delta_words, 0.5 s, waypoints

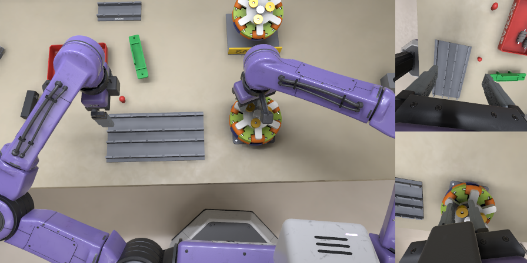R 137 865 336, 0 100 0, 92 0 38, 32. L -216 786 306, 0 100 0, -3 0 100, 94. Base. Camera 963, 0 96 29, 100 0 0

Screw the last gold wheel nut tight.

R left 5 down 1 near 9 ccw 65 L right 0 B500500500
